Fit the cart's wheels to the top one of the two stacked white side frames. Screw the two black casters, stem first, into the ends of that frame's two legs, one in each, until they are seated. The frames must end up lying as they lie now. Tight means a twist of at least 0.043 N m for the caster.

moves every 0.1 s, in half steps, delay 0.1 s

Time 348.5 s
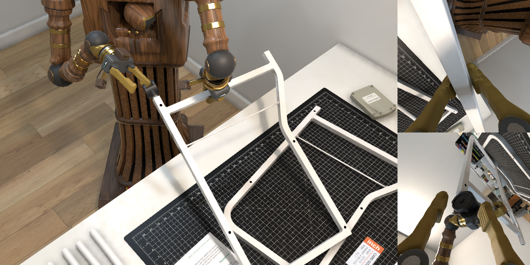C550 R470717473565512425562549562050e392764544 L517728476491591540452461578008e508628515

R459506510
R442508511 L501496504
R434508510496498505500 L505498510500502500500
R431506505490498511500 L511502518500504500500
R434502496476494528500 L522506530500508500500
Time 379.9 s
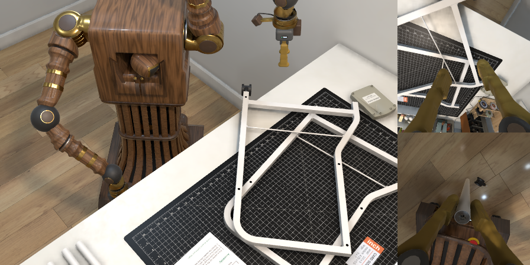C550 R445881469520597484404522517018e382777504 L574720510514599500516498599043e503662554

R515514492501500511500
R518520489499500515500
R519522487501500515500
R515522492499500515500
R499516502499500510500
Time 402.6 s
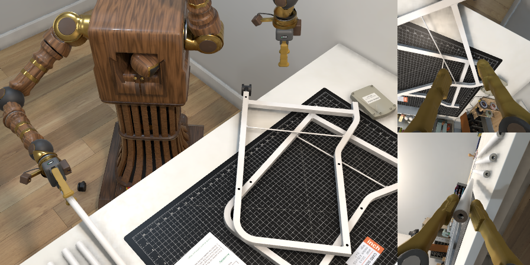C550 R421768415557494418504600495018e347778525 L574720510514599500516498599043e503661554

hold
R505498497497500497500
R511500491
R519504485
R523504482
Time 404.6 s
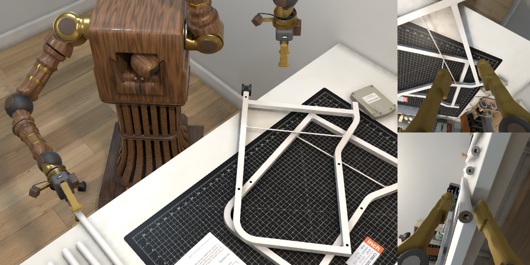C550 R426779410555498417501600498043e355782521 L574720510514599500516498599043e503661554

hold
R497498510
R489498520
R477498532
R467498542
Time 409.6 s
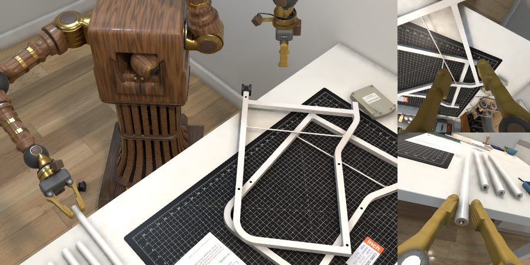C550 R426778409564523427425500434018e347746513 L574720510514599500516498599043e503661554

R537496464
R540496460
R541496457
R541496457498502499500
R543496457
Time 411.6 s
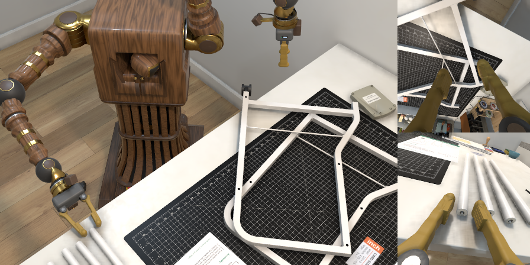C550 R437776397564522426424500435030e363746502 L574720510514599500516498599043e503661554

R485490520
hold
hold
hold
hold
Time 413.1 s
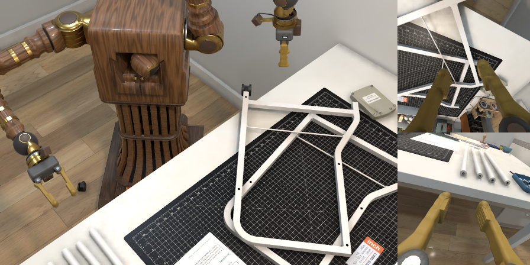C550 R412777423563523426424500435044e336746524 L574720510514599500516498599043e503661553

R411532599505486512500
R417556599508472526500
R422578597513460538500e483476534
R427594594517452545500e494482513
R428602592520450549500
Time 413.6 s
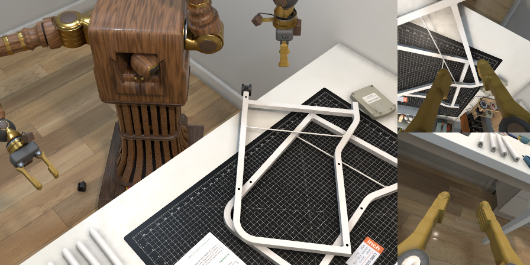C550 R394788444570537439437492423045e325743544 L574720510514599500516498599043e503661553

R428604592521448551500
R426606594521446553500
R426606594521446553500
R426602592521448551500
R426604592521448551500
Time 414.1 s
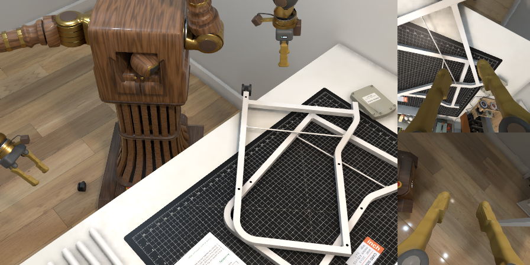C550 R378812464567570474476488404045e323740547 L574720510514599500516498599043e503661553

R427604596519446552503
R438606602514440547500e518516457
R453606607509434537503
R475604610505430523500
R491600611500430513503
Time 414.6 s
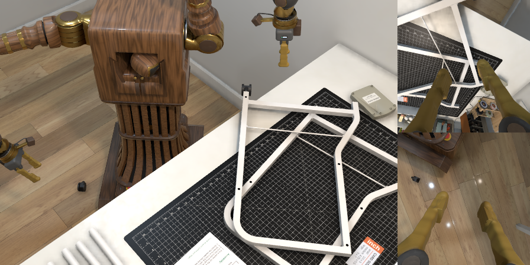C550 R365835485544590508523497403049e325741544 L574720510514599500516498599043e503661553

R501600614498428508500
R503602614496424505503
R505600613496424505500e522546463
R504596611496426505503e521546467
R505598613496426505500e527552462
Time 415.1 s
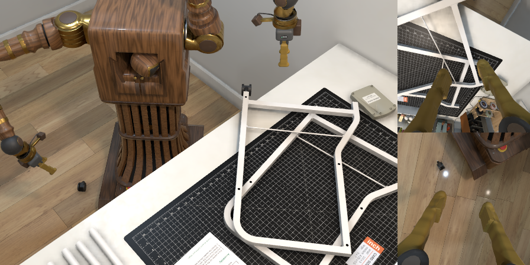C550 R365858510529592527572498431058e327748540 L574720510514599500516498599043e503661553

R503602614496426505500e533556458
R505602615496424505500e540562454
R504602611495428503504
R506600599495440503500
R507600582497456503500
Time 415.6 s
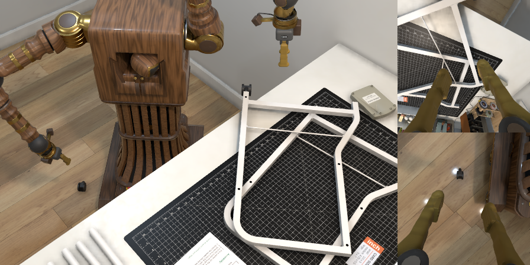C550 R366882535508593535598499481062e333760533 L574720510514599500516498599043e503661554

R511602564497474501500
R512604552e559596494
R513600544e557594506
R513592538e555586512
R510572528e547568511
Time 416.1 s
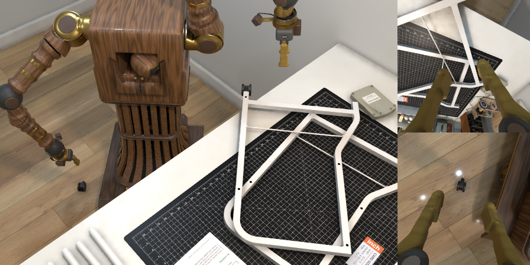C550 R368905548502594535600499496062e345779530 L574720510514599500516498599043e503661554

R508552521e536550512
R505526512
hold
hold
hold
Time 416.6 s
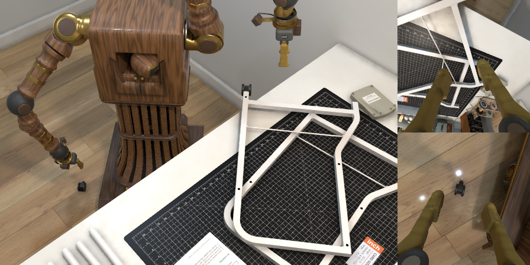C550 R369915551502594535600499496062e351789532 L574720510514599500516498599043e503661553

hold
hold
hold
R502496501
hold
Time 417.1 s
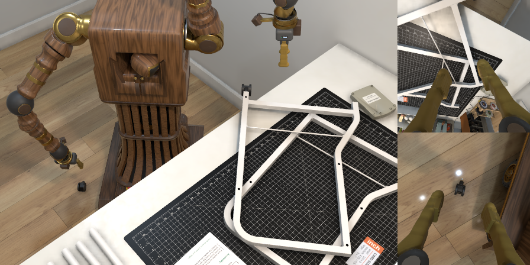C550 R369915551502594535600499496062e351789532 L574720510514599500516498599043e503661553

hold
R501496503
hold
hold
R501500504 L499502502
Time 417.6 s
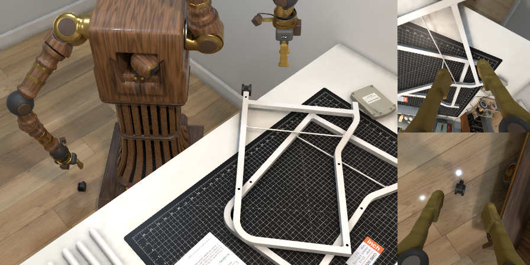C550 R369915550502594535600499496062e351789532 L574720510514599500516498599043e503661553

R501510504e504516499 L499512502e504518474
R501526503e504532499 L499526502e504534474
R501542503e504548499 L501542504e504548474
R501554503e510558501 L501556504e505554472
R501556503e510560501 L501558503e505554472
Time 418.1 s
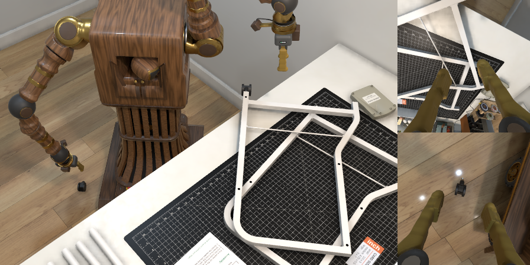C550 R369920551502594535600499496062e351794532 L574726510514599500516498599043e503665553

R502550501e508556501 L501554503e504554474
R501546503e504552499 L501548503e504554474
R501544503e503552499 L501546503e504554476
R501548503e504554501 L499550502e504554476
R501546503e504554501 L499548502e505554477
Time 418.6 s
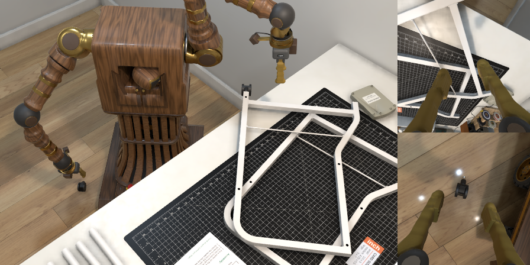C550 R369933551502594535600499496062e352806532 L574738510514599500516498599043e503677553

R501546503e504554501 L501548504e504554476
R501546503e503552499 L501548503e504554476
R501546503e503552499 L501548503e504554476
R501540503e499548497 L499544502e505554478
R501530503e493538496 L499532502e505552478
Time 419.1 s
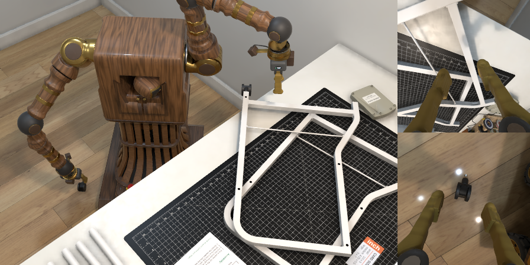C550 R369944551502594535600499496062e353817532 L574749510514599500516498599043e503688553

Re494524498
L501506503
hold
hold
hold
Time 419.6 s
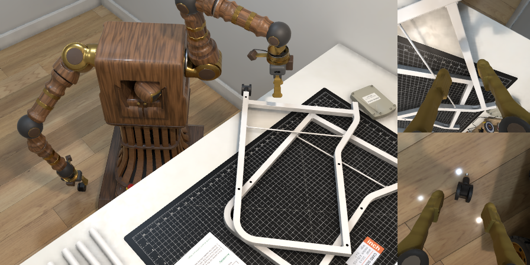C550 R369947551502594535600499496062e351821532 L575753510514599500516498599043e503694553

hold
R503506505
R503518509
R503532516499498502500
R505542518
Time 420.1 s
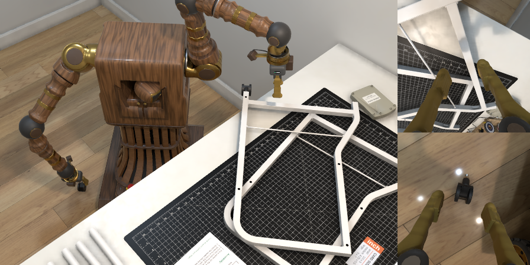C550 R369949551502594535600499496062e352823533 L574753510514599500516498599043e503694553

R504548520
R504548520
R504548520
R505546518
R503538516497498501500
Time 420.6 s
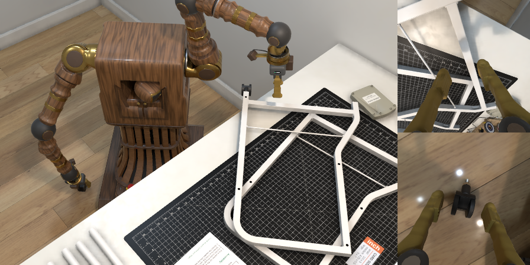C550 R370960555501594535600500497062e360833538 L574753510514599500516498599043e503694553

R502528513
R501516509
R500508506
hold
hold
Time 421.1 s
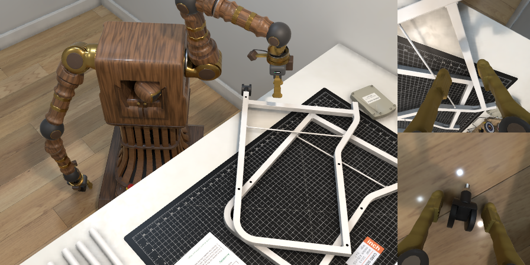C550 R370966558501594534600500498062e365839544 L575753510514599500516498599043e503694553

R502496501
R502496501500500500460
R502496501500500500460
R502496501500500500460
R502496501500500500460
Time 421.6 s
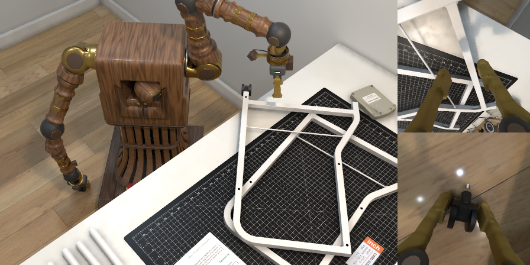C550 R370966558501594534600500498033e365839545 L574753510514599500516498599043e503694553

hold
hold
hold
hold
R500488500
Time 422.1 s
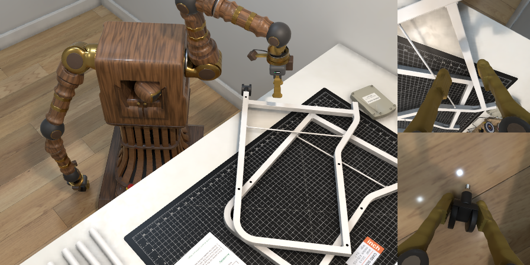C550 R370966558501594534600500498032e365839545 L574753510514599500516498599043e503694553

R499476497
R496454492e464462463
R497434491e453446451
R494418487e446432447
R493408483e445424451
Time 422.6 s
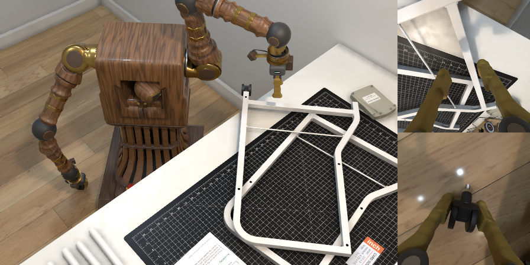C550 R369958556501594534600500498032e360833539 L574753510514599500516498599043e503694553

R491394470e439412455
R488382454e435400460
R486374445e436394469
R486372445e442394479
R486374445e449398488
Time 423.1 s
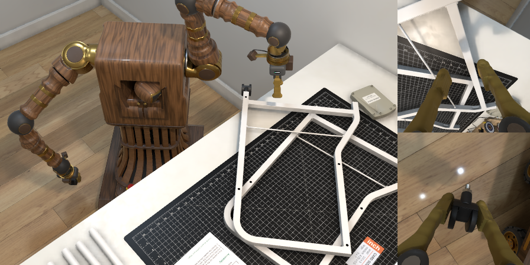C550 R366934546501594533600500498032e346812529 L574753510514599500516498599043e503694553

R485376443e455402496
R485376443502500501500e458404505
R486380445e465412510
R489404456e475434511
R493434470
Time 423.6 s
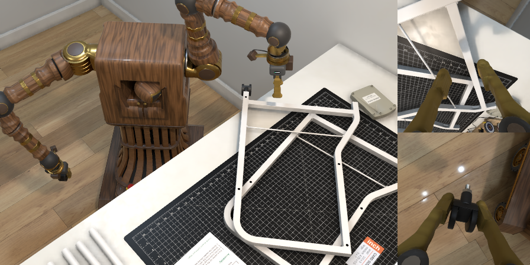C550 R363907533501594533600500497032e334789530 L574753510514599500516498599043e503694553

R496464486
hold
hold
hold
hold
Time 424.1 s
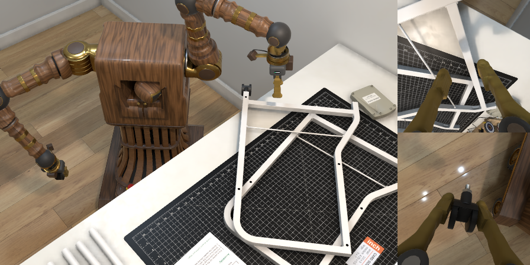C550 R363901530501594534600500498032e331783532 L574753510514599500516498599043e503694553

R499494502 L499494504
R499488502e507496492 L499488504e503494478
R499480502e508488490 L501480503e504486476
R499474502e508480488 L501474503e504476476
R501468503e508474488 L501468503e504470476
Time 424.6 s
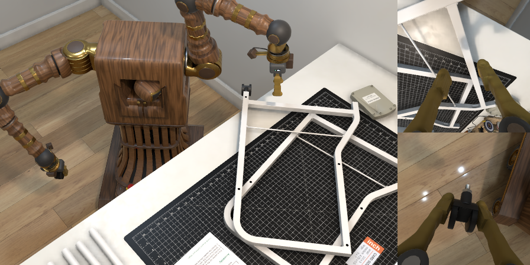C550 R363899530501594534600500498032e331781533 L574750510514599500516498599043e503693553

R501458503e508466490 L499460502e504464476
R501450503e507458492 L499452502e504458476
R499444502e505452491 L501444503e505454477
R499438502e504448493 L501438503e505452478
R499436502e504448493 L501436503e505452478
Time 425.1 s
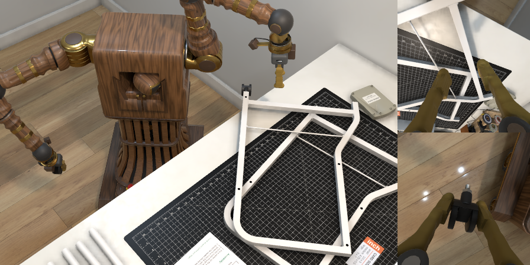C550 R363889530501594534600500498032e331772533 L574740510514599500516498599043e503684553

R501442503e505452491 L501444503e505452477
R501446503e508454488 L499446504e504452476
R501448503e509454486 L501450504e504452476
R499448502e509454486 L499448504e504452476
R499448504e508454488 L501448503e504452474
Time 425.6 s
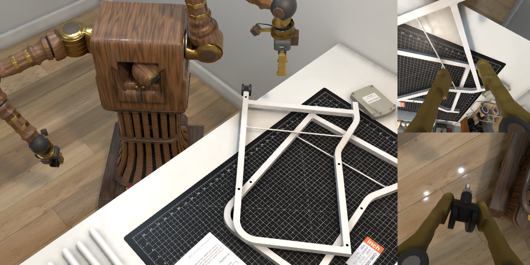C550 R363876530501594534600500498032e330760533 L574728510514599500516498599043e503672554

R499446504e508454488 L501446503e504452474
R501444503e508452488 L501444503e506452475
R501446503e509454486 L499448502e506454475
R499450502e509456486 L499452502e504454474
R499448502e508456488 L501448504e504454474
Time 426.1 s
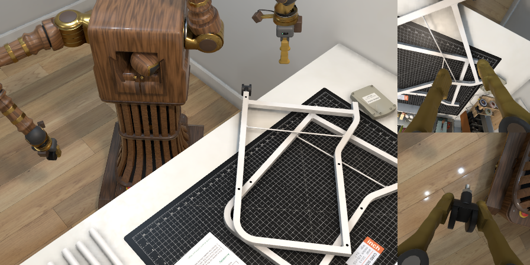C550 R363865530501594534600500498032e330748534 L574716510514599500516498599043e503660554

R499448502e508456488 L501448504e504454474
R501448504e509456486 L501448503e506454475
R501450504e509456486 L499450502e506454475
R501446503e509454486 L501446503e506454475
R499446502e508454488 L501446504e506454475
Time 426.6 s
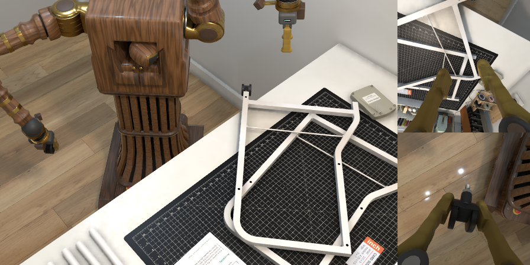C550 R363854530501594534600500498032e330737534 L574705510514599500516498599043e503649554

R499448502e509456486 L501448504e504454474
R499450504e509458486 L501450504e504454474
R501452504e509458484 L501450504e504454474
R501448504e509454486 L501448504e506454475
R501448503e509456486 L501448503e506454475
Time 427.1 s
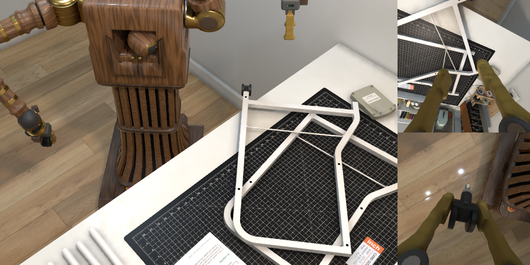C550 R363842530501594534600500498032e330726534 L574694510514599500516498599043e503638554

R499448502e509456486 L499448502e506454475
R499448502e509456486 L501446504e506454475
R499450504e509456484 L501448504e504454474
R501448504e509456484 L501448504e506454475
R501448504e509456484 L501448504e506454475
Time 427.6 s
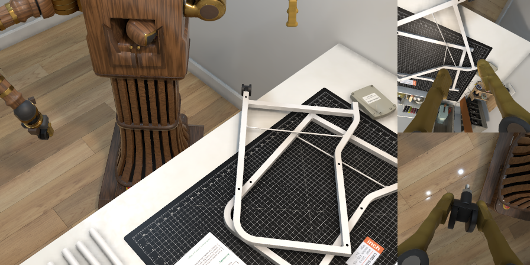C550 R363831530501594534600500498032e330715534 L574683510514599500516497599043e503627554

R501448503e509456486 L501446504e506454475
R499450502e509456484 L501446504e506454475
R499448504e509456484 L501446504e506454475
R499448504e509454486 L501446504e506454475
R501448504e509454486 L501446504e506454475
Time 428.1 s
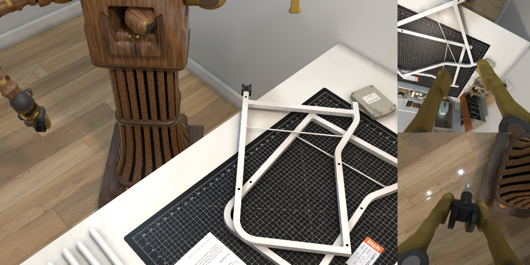C550 R363820530501594534600500498032e330703534 L574672510514599501516497599043e503616554

R501450504e511458485 L501448504e506454475
R501448504e509456484 L501446504e506454475
R499448502e509456484 L501446504e506454475
R499450504e512456483 L501446504e506454475
R499454504e512460481 L501452504e507454473
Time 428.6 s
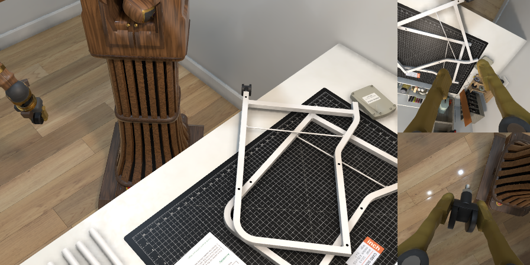C550 R363809530501594534600500498032e330692534 L574661510514599501516497599043e503605554

R501460504e515464480 L501458504e505454472
R501468503e515472480 L501464504e505464472
R501476504e512482481 L501472504e507476473
R501484504 L501482504e507490473
hold
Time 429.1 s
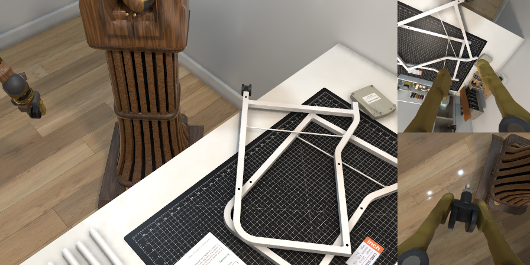C550 R363802530501594534600500498032e331684533 L574654509514599500516497599043e503595554

R499494504
hold
hold
hold
R501492498501510498500
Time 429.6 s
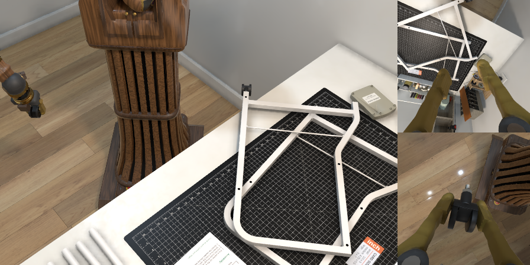C550 R362801530501594534600500498032e331683533 L574653509514599500516497599043e503594554

R501488490504520495500
R502480475505538491500
R503476465506550487500
R503470457507564483500
R503468453511570480500
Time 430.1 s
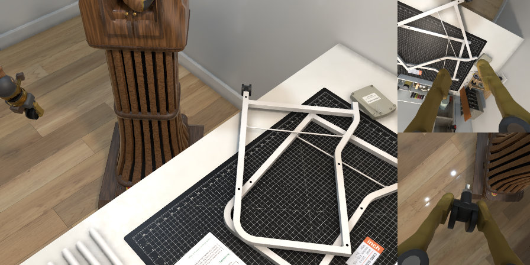C550 R363798525515592536596495473032e329682536 L574653509514599500516497599043e503594554

R502466448511574478500e493516521
R502466448511574478500
R501466450509572480500
R501466450508570482500
R502466448508570482500
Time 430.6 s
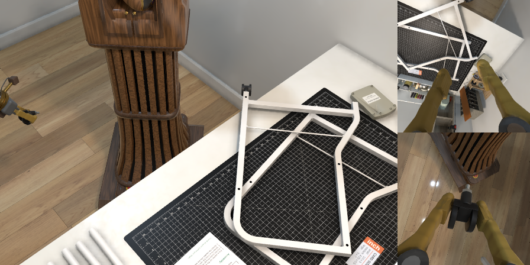C550 R363791513547585525566486426032e325682544 L574653510514599500516497599043e503593554

R501464446511572480500 L501498504
R500466448511572480500 L503510505e498512460
R498466447510570482500 L504526506e496516446
R500466448508570482500 L506554506e499518439
R498466447509572480500 L510576503
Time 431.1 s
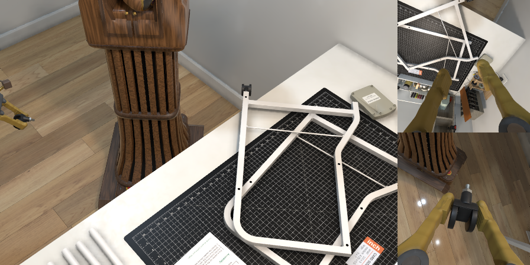C550 R363784500565576500515487402032e323683550 L575656510514599499516498599043e502594552

R497466444509574480500 L511594504500498500500
R497464444511574480500 L513602506
R505464445510570482500 L513602506
R519466447507564483500 L513600504
R549464445506554489500 L513602504
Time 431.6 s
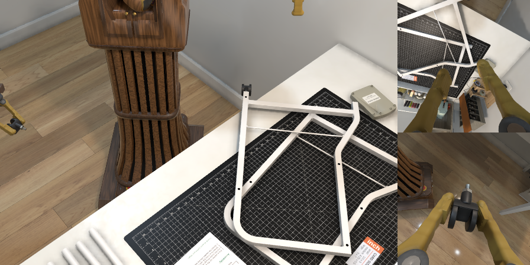C550 R364777487567567468459497409032e321682557 L577677510513599500515498599043e506595546

R581462444506548496500 L513604506498498499500
R612456440504542501500 L513602506
R626456442503538503500 L513600504
R626456442503536503500 L511600504
R615460449503532503500e550476371 L511598506498498499500
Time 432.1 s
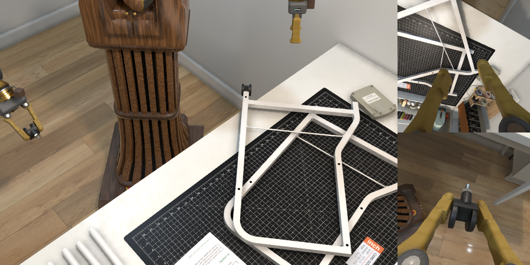C550 R385769473554567448430501429032e322679551 L580701510513599499515499599043e518596538

R578472468503522503500e543482400 L509568505
R536484486e531492436 L506532506
hold
L498496506
hold
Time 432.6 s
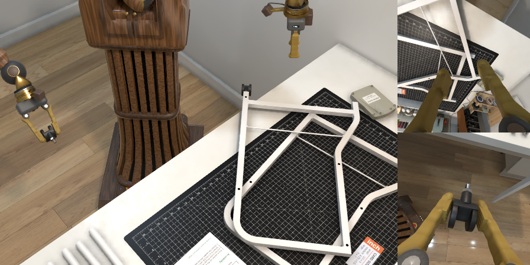C550 R397764468546569443422501438032e328676537 L581712511513599499514499599043e529599534

hold
hold
L501498503
R499500504
L503500503
